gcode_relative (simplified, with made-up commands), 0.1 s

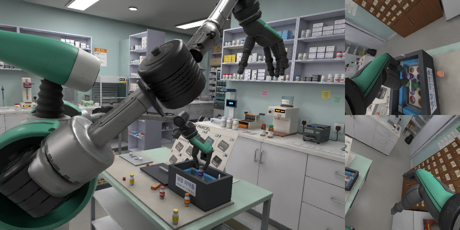R 569 -136 556, -1 0 -100, 100 0 -1, 96, tips 15 -12 123, 21 106 124, 4 106 125, -13 107 122, -28 104 102. L 586 170 162, 10 19 -98, -71 70 6, 6, tips 15 -31 124, 16 -59 125, 7 -45 63, -10 -42 57, -22 -42 51. Base. Camera 96 -665 523, 38 91 -15, 93 -38 4

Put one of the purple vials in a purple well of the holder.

T2 G91 G1 X0.0 Y0.1 Z-1.3 A0.0 B0.0 C0.0 S0.0
